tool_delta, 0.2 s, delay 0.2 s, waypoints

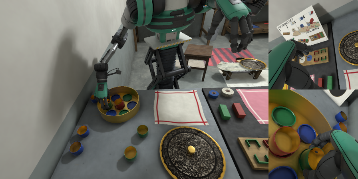R -230 562 558, -1 100 -1, -8 -1 -100, 45, tips 14 15 124, 24 74 125, 6 76 124, -10 42 56, -22 41 52. L 274 201 447, 0 100 0, -29 0 96, 96, tips 15 12 123, 21 -106 124, 4 -106 125, -13 -107 122, -28 -104 102. Base. Camera 586, -8 64 76, 99 12 0

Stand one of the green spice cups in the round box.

R498496506501501502486t503514499i499497500m500497501r499501499l500501499 L502498501500500500500 B500499500
